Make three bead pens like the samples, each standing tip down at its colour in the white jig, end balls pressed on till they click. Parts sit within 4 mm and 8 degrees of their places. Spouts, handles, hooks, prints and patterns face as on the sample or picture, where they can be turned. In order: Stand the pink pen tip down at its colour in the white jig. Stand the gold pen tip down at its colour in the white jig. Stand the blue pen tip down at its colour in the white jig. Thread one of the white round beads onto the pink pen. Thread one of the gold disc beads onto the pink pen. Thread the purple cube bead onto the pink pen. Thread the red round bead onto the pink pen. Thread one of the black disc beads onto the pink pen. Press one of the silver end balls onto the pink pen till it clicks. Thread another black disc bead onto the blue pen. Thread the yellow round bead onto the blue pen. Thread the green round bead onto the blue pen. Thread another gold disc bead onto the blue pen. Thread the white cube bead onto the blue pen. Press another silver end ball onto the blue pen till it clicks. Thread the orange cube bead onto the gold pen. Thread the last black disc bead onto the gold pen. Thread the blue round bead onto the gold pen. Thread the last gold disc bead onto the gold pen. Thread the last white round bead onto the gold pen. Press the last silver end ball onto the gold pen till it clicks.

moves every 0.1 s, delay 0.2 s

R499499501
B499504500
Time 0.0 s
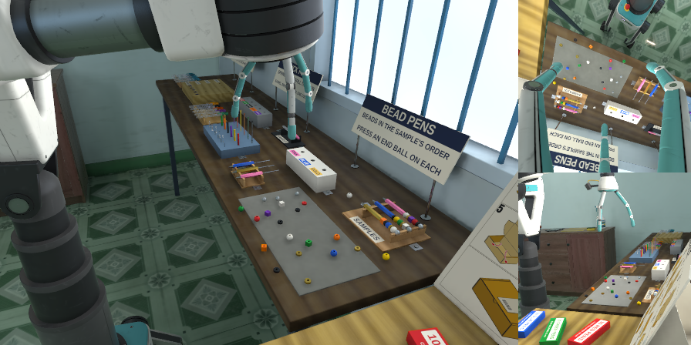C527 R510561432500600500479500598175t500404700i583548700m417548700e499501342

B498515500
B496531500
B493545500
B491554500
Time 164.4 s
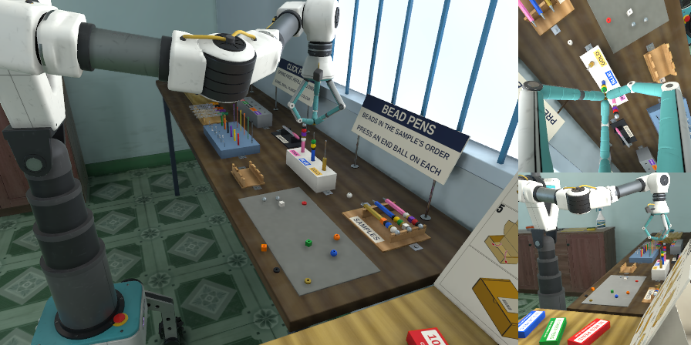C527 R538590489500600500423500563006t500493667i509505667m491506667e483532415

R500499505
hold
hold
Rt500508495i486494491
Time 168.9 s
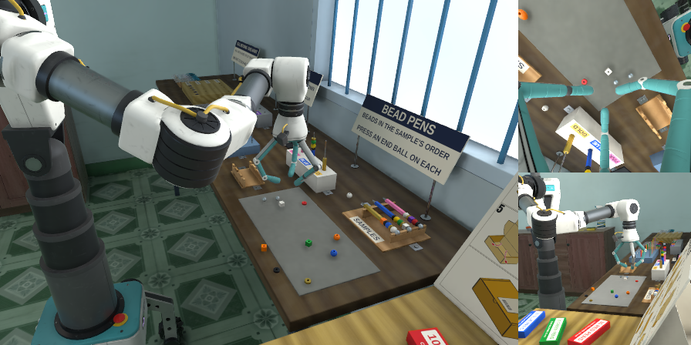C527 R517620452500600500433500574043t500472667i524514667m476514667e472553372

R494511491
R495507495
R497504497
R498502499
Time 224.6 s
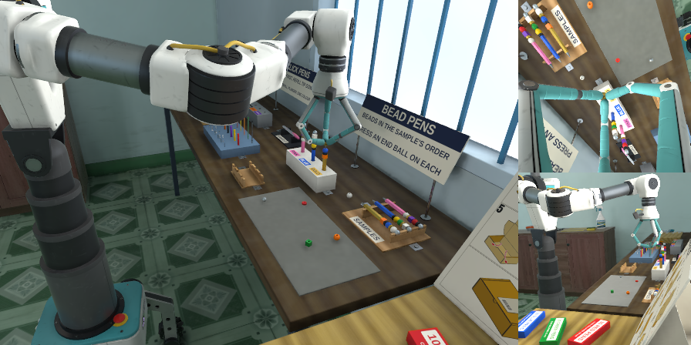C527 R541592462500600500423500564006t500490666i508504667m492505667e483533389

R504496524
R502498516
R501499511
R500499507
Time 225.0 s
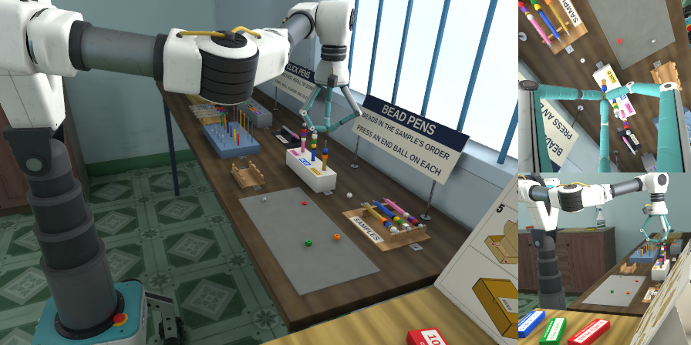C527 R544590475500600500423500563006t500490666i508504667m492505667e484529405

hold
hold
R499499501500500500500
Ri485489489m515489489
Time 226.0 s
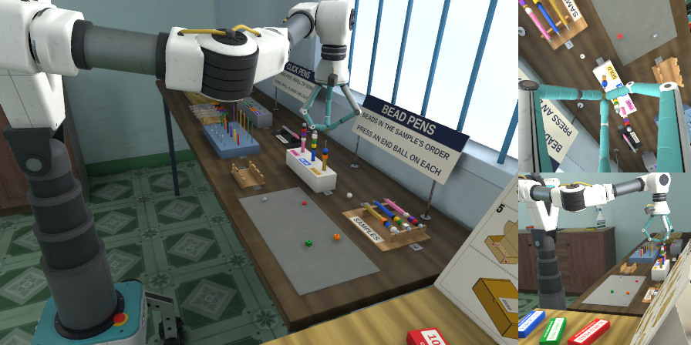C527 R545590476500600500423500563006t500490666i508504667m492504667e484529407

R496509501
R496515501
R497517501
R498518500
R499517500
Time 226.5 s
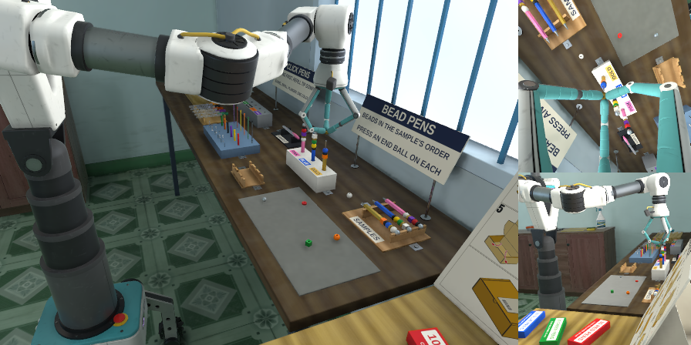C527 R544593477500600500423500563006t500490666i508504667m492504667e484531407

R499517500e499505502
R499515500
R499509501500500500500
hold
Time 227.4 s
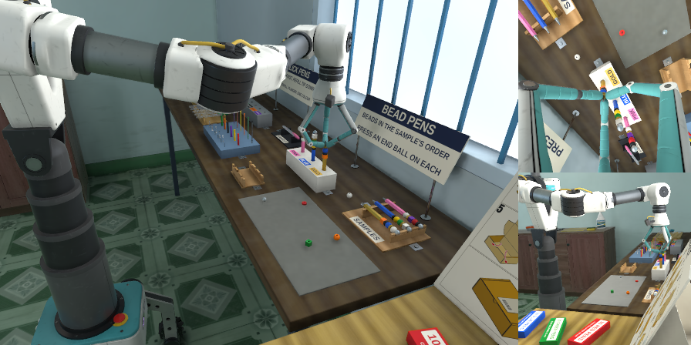C527 R544602477500600500423500563006t500490666i508504667m492504667e483534407

Rt500499500i501501500m499501500
R499499501t500498500i502501500m498501500
R499498501t500495500i506503500m494503500
R499491501t500489500i510506500m490506500
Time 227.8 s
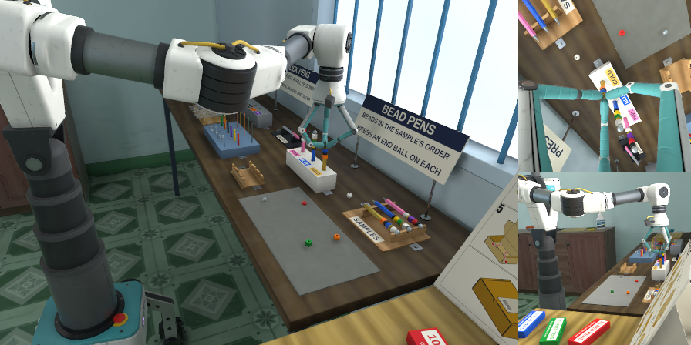C527 R544602476500600500423500563007t500489666i508505667m492505667e483534407

R499483500t500485501i513508500m487508500
R504472494t500490501i510506500
R511470487
R519487479
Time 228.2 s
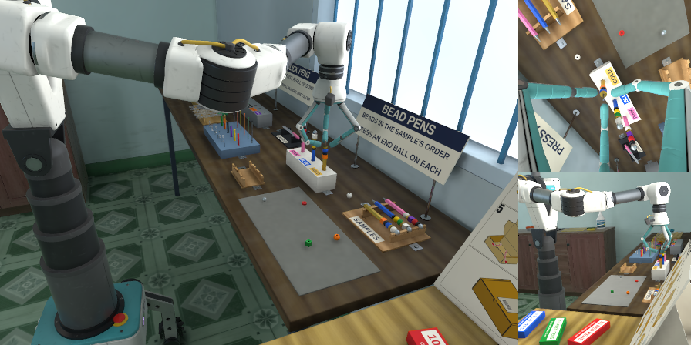C527 R544600476500600500423500563032t500477667i519511667m481511667e483533407

R523514474
R522539475
R518552479
R514557484
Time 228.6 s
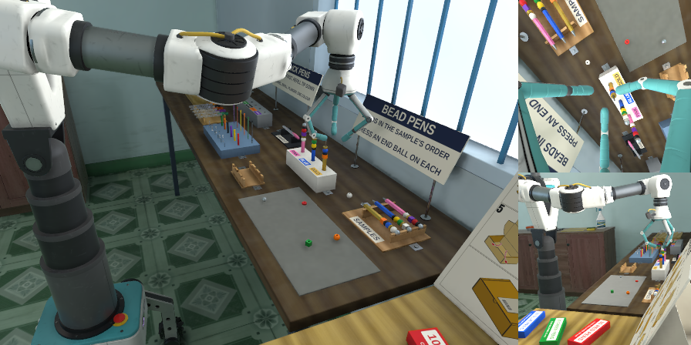C527 R550596470500600500423500563042t500473667i524514667m476514667e484530405

R512555486
R511546487
R510534488
R507522491
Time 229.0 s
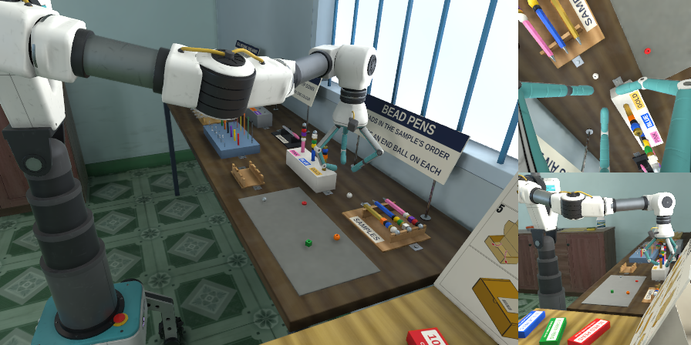C527 R556617463499600500423499563042t500473667i524514667m476514667e482539408

R504514494
R502508495
R501505497
R500502499
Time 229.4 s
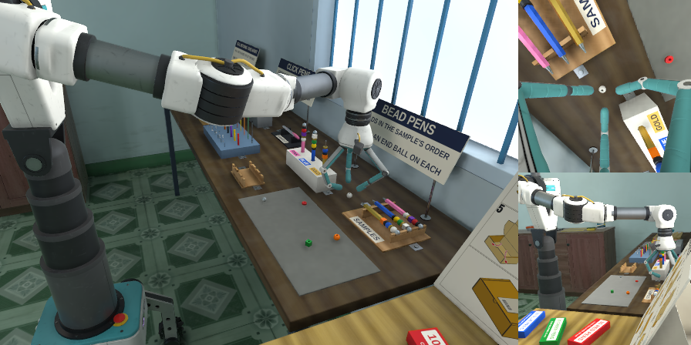C527 R559625460500600500423500563042t500473667i524514667m476514667e481541411

hold
hold
hold
hold
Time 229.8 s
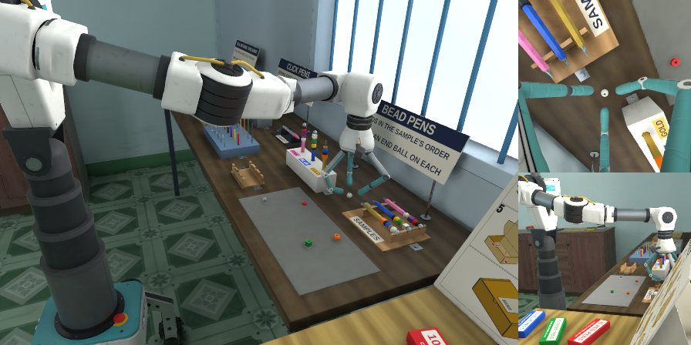C527 R560627459500600500423500563042t500473667i524514667m476514667e481542411

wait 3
R498504500t500503500i498499500m502499500
R498509500t500505500i496498500m504498500
R498513500t500505500i496498500m504498500
R499511500t500505500i496498500m504498500
Rt500505500i496498500m504498500
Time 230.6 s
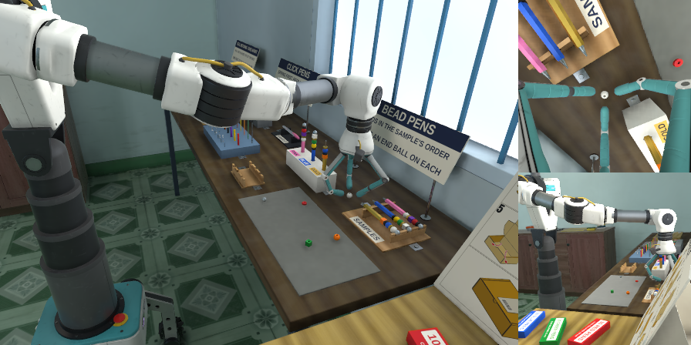C527 R560629459500600500423500563035t500477667i521512667m479512667e480542412

R498502500t500505500i496498500m504498500
Rt500505500i496498500m504497500
Rt500505500i496497500m504497500
Rt500504500i496497500m504498500
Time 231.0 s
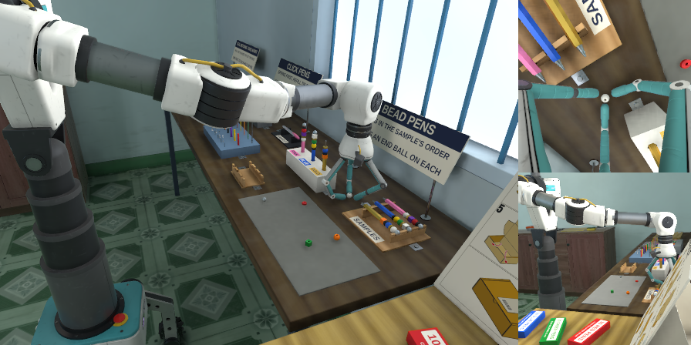C527 R560632459500600500423500563023t500483667i516510667m484510667e480543414

Rt500504501i496498501m504498501
Rt500504501i496498501m504498501
R498497501t500504500i496498500m504497500
R498492501t500501499i498499498m502499498
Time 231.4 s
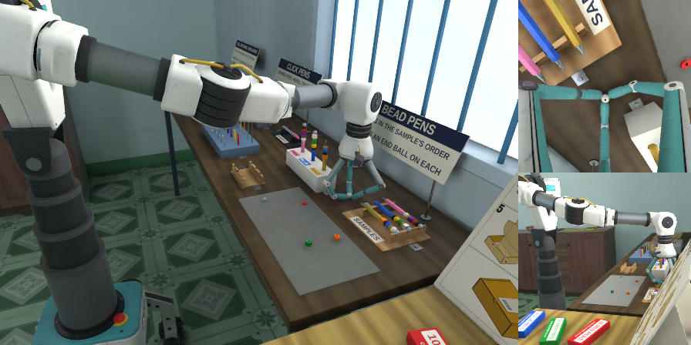C527 R560632459500600500423500563012t500489667i511507668m489507668e480543414

R497484502t500503497i495497496m505497496e504492496
R495471504t500504496i494496495m506496495e506487488
R491459507
R486451512t500504498i495497497m505497497
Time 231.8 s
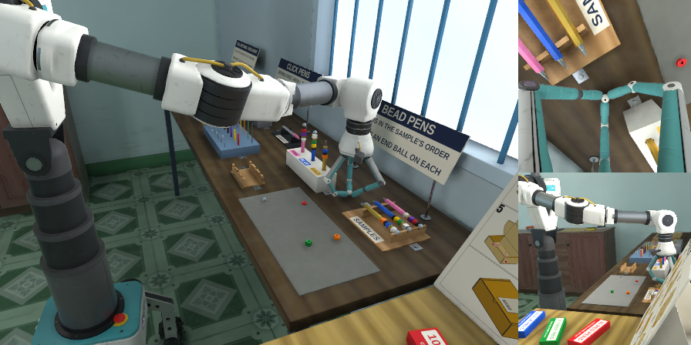C527 R560629459500600500423500563010t500490667i510506667m490506667e480543413

R483445516i495497498
R481443519
R481444519
R480448520
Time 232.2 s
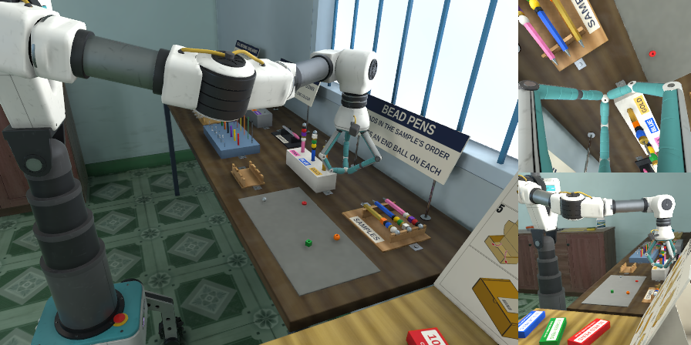C527 R555610464501600500423501563009t500490666i510506667m490506667e483536405

R480455520
R481467520
R482480518
R485490515
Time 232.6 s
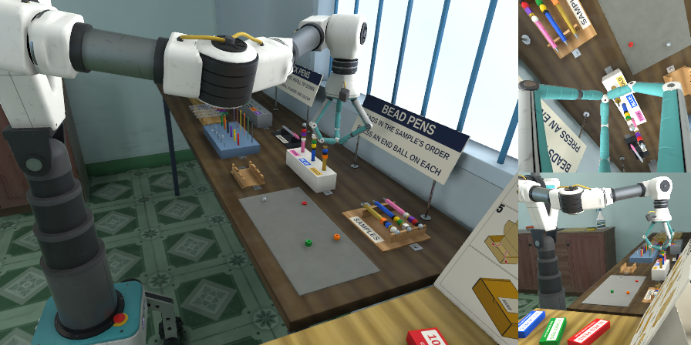C527 R550595470501600500423500563009t500490666i510506667m490506667e484531404

R489495511e500497504
R492498508
R494499506
hold
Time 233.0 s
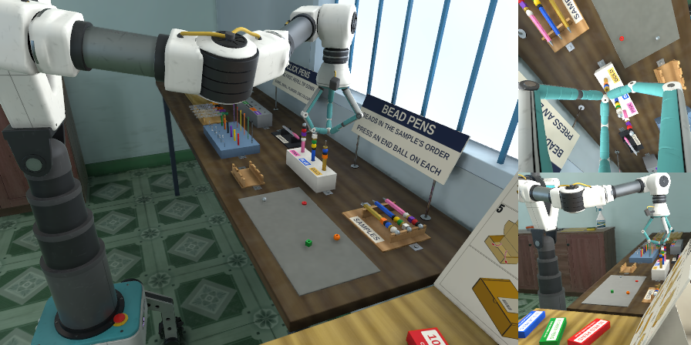C527 R545591475500600500423500563009t500490666i510506667m490506667e484530406

hold
hold
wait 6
R500503501
R500508501
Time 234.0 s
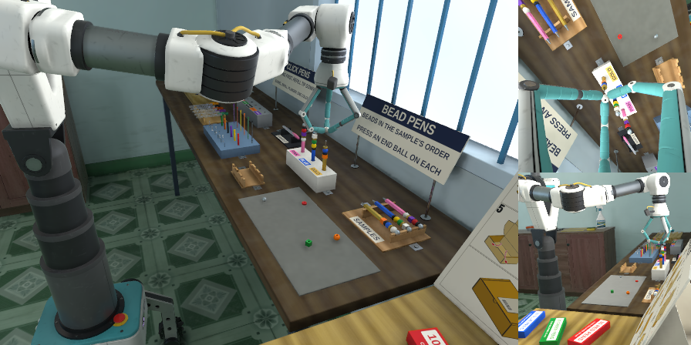C527 R544592476500600500423500563009t500490666i510506667m490506667e484529406

R500513501
R499515501
R499514500
R498513500
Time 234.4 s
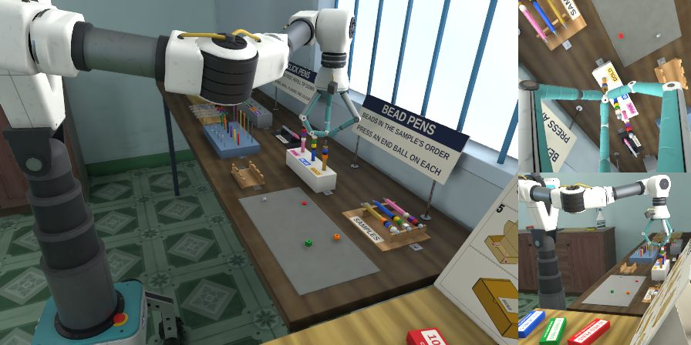C527 R545595476500600500423500563009t500490666i510506667m490506667e484530407

R499513500
R499512501
R499508501
hold
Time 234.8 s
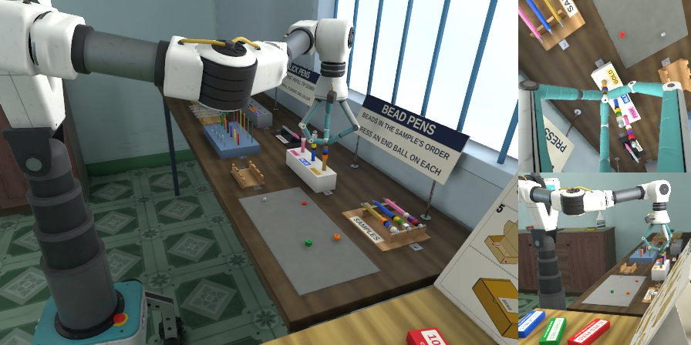C527 R545600476500600500423500563009t500490666i510506667m490506667e483533407

hold
hold
hold
Rt500502499i497499498m503499499
R499500501t500499500i499500500m501500500
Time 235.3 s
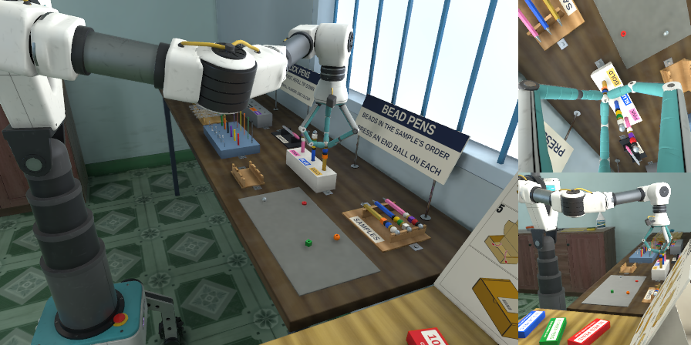C527 R545602476500600500423500563009t500490666i510506667m490506667e483534407

Ri501500500m499500500
Rt500498500i501501500m499501500
R498499500t500498500i502501500m498501500
R498497500t500497500i502501500m498501500
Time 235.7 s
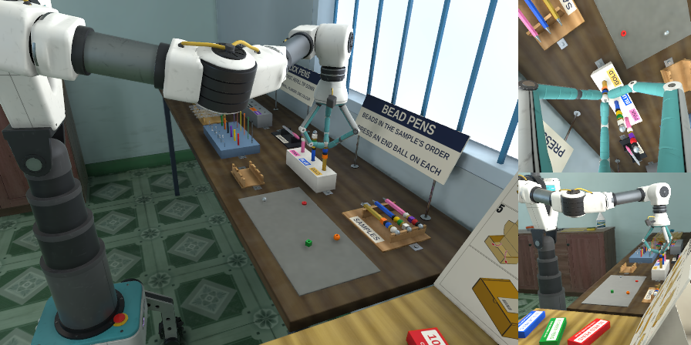C527 R545602476500600500423500563013t500488666i512507667m489507667e483534407

R498491500t500491500i507504500m493504500
R497482500t500486501i511507500m489506500
R490473496
R480471490i505503500m495503500
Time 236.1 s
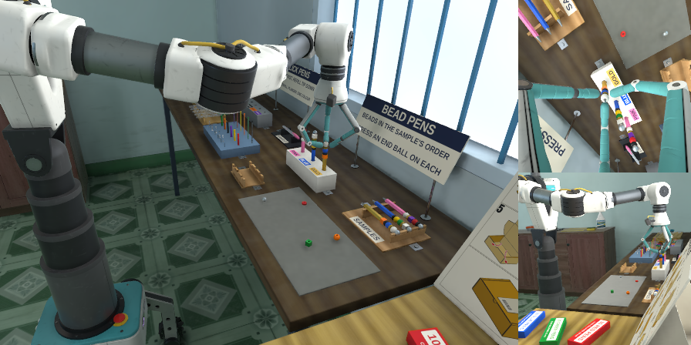C527 R545601476500600500423500563026t500481667i517510667m484510667e483534407

R467486482m498501500e500502463
R456507476t500499500
R452526474
R452536474
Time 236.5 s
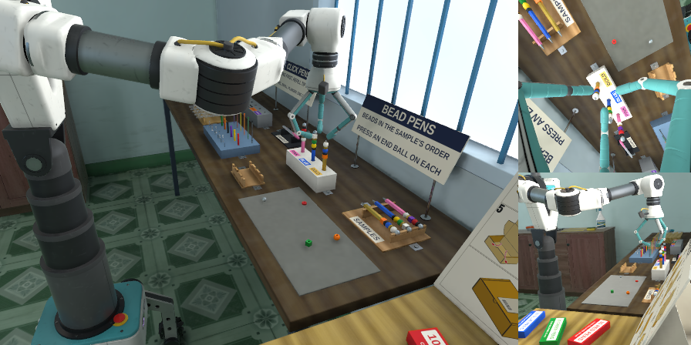C527 R535595471501600500423501563042t500473667i524514667m476514667e483534395

R453540475
R454541476
R455541477
R458539478
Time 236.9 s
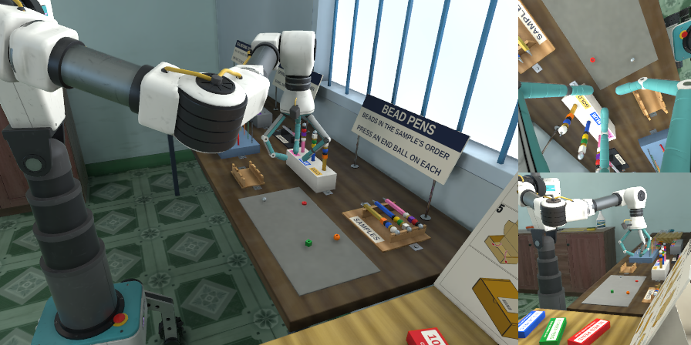C527 R519608462501600500423501564043t500472667i524514667m476514667e478544379

R465534482
R473527486
R482519491
R488513495
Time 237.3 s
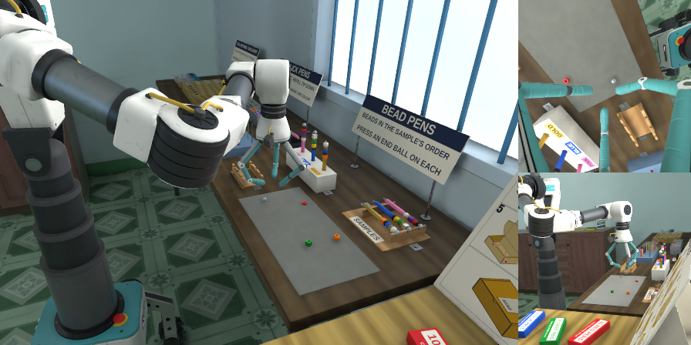C527 R506621455501600500423500563043t500472667i524514667m476514667e472551370

R493508497
R495505499
hold
hold
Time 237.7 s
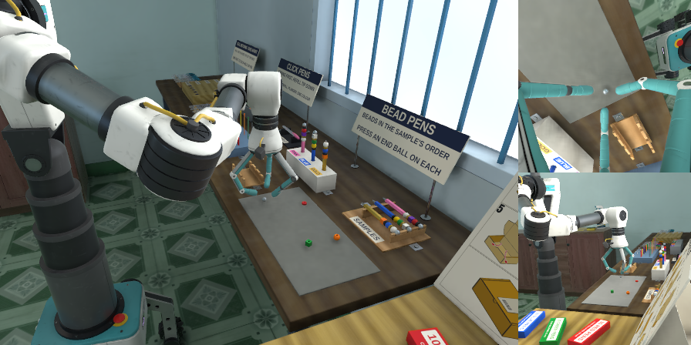C527 R503625453500600500423500564043t500472667i524514667m476514667e470553368

hold
R499499500
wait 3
R499504501t500503500i498498500m502499500
R498510502t500505500i496497500m504498500
R498513502t500505500m504498500
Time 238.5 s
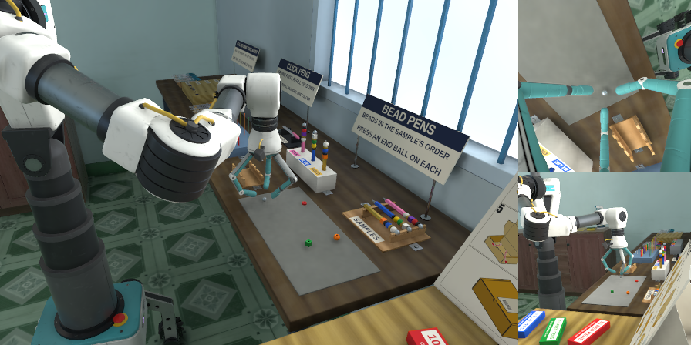C527 R503625453500600500423500563043t500472667i524514667m476514667e470553367

R499512501t500505500i496498500m504498500
Rt500505500i496498500m504497500
Rt500505500i496498500m504497500
R499500501t500505500i496498500m504498500
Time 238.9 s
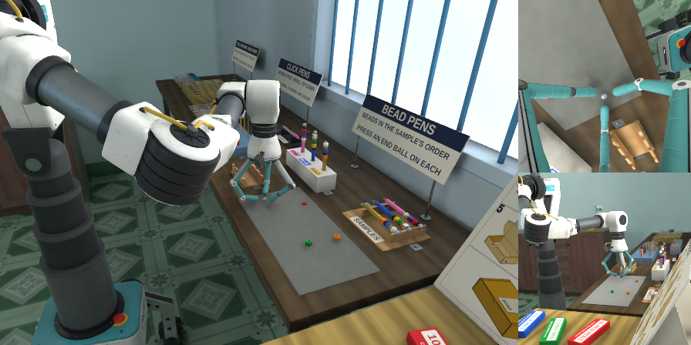C527 R503630453500600500423500563028t500480667i518510667m482510667e469555368

Rt500505500i496498500m504498500
Rt500505500i496498500m504498500
Rt500505500i496498500m504498500
Rt500505500i496498500m504498500
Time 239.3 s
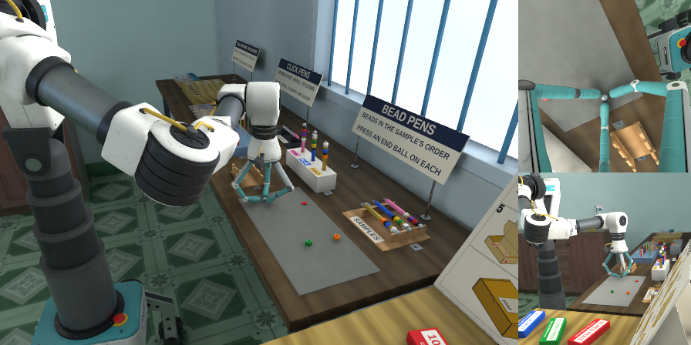C527 R503630454500600500423500563016t500487667i513508667m487507667e469555368

Rt500505500i496498500m504498500
Rt500505500i496497500m504497500
R499497500t500501499i499499499m501499499
R499491501t500502497i496498497m504498497
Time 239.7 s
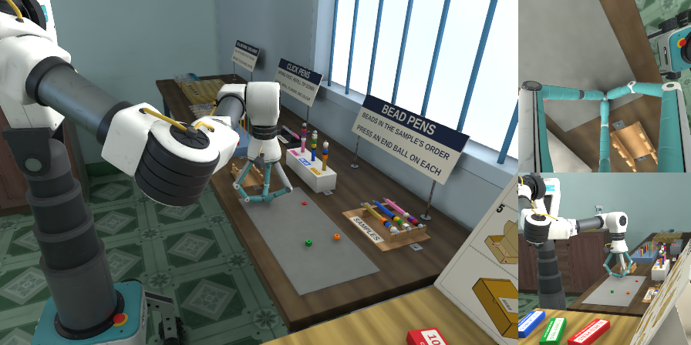C527 R503630454500600500423500563007t500492668i510506668m490506668e469555368

R502483502
R509472507t500502499
R519464512
R529460518e518477521
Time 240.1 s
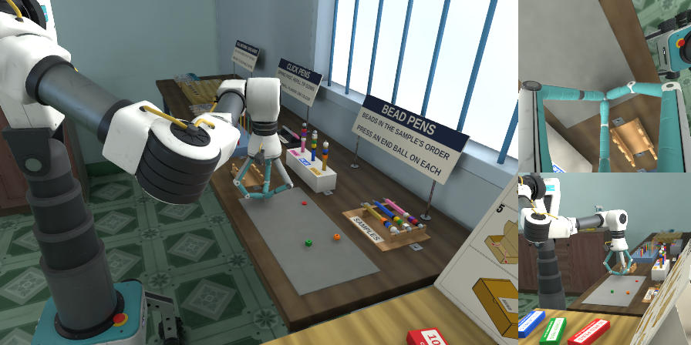C527 R503627454500600500423500563007t500493666i509506667m491505667e470554368

R537458522
R540457524
R541457525
R541457525
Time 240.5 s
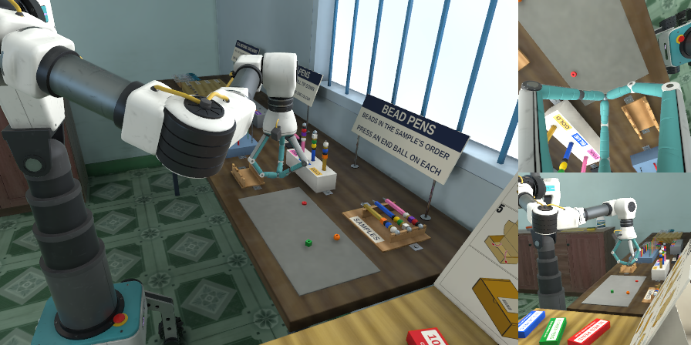C527 R516612461500600500423500563007t500492667i509506667m491505667e477545378

R541457524
R541460524
R539465523
R533475521
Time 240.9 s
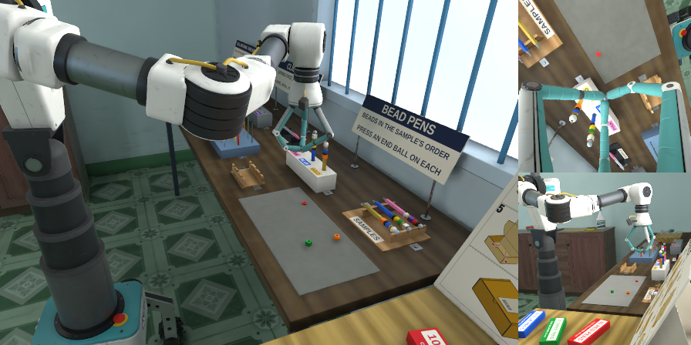C527 R531597469500600500423500563007t500492667i509506667m491505667e482536391

R527484517
R519492512
R513496508
R508498505
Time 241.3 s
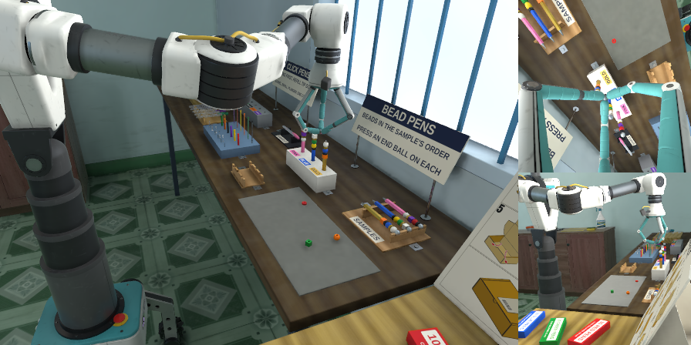C527 R542591475499600500423500563007t500492667i509506667m491505667e484530404

R505499504
hold
hold
hold
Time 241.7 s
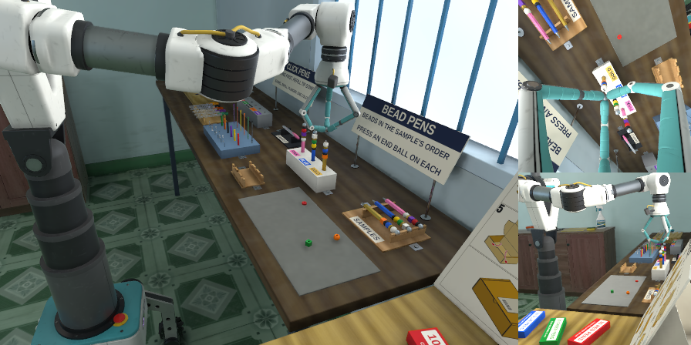C527 R544591476500600500423500563007t500492667i509506667m491505667e484529406

hold
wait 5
R499504500
R499509500
R499514500
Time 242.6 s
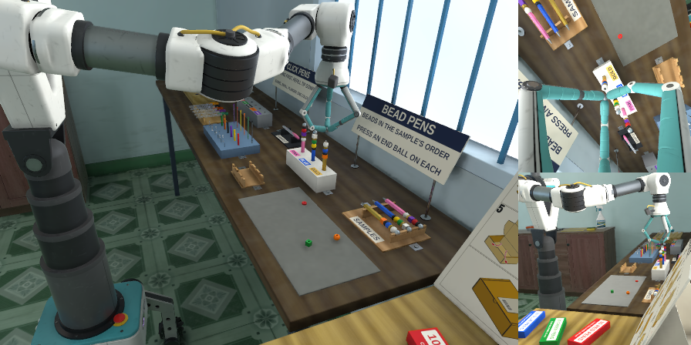C527 R545591476500600500423500563007t500492667i509506667m491505667e484529407

R499515500
R499513500
R498511501
R498507501
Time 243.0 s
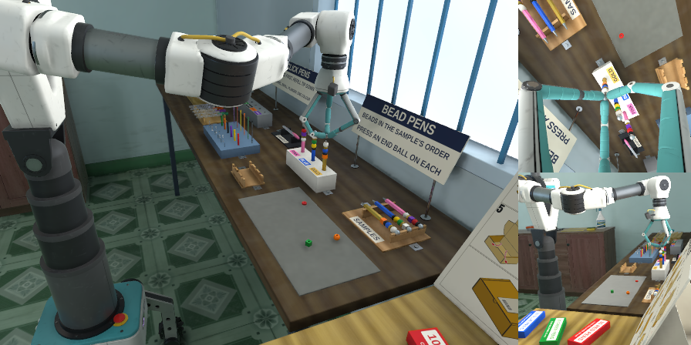C527 R545596476500600500423500563007t500492667i509506667m491505667e484532407

hold
hold
R499503500t500503499i494496496m506499497
R499506500t500508495i489493492m512495493
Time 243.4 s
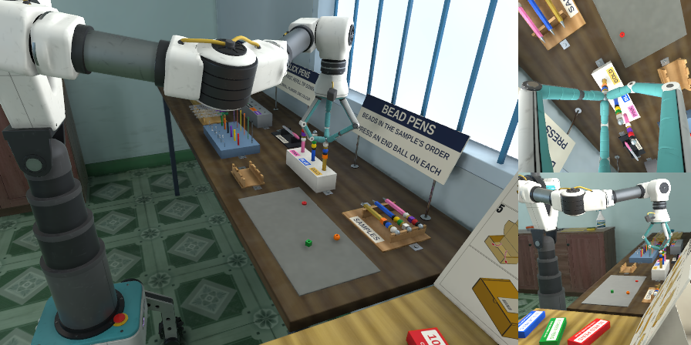C527 R545598476500600500423500563007t500492667i509506667m491505667e483533407

R499510500t500513492i483490488m518491489
R499513500t500514491i481489487m519491488
R499513500i481489488
Rt500513492i482489489m518489489
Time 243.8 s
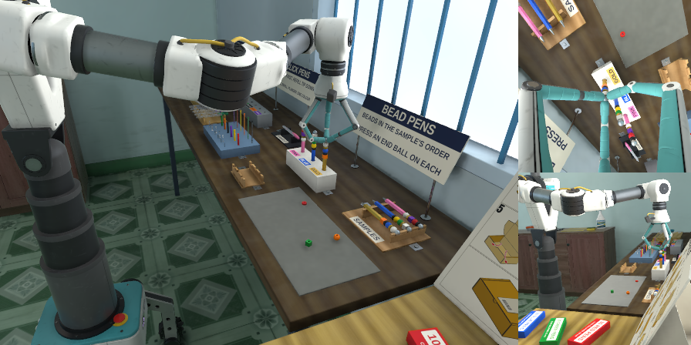C527 R545599476501600501423500563005t500494664i509506665m491506665e483533407

hold
hold
R498506500t500512494i483490491m517490491
R498501500
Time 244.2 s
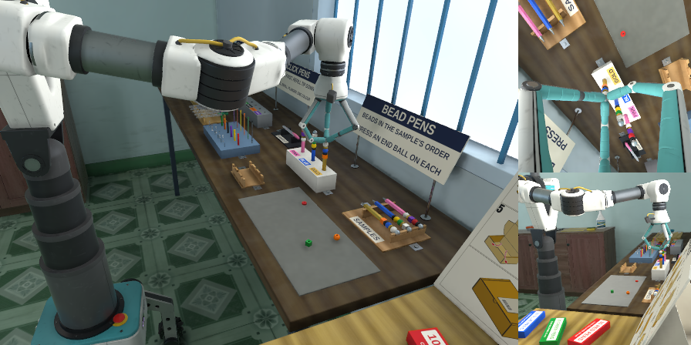C527 R545599476501600501423500563005t500495663i509506664m491506665e483534407

R499497500t500511495i484490492m516491492
R499493500i485491492m515491492
Rt500510494
R498494500t500509495i487492492m513492492
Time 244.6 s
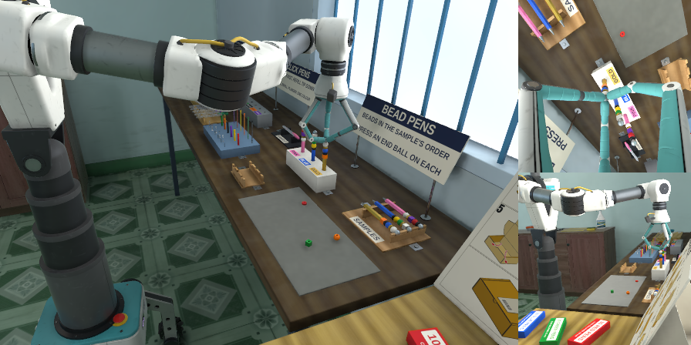C527 R545599476500600500423500563005t500494665i509506666m491506666e483533407

Rt500507497i490493494m511494494
hold
hold
hold
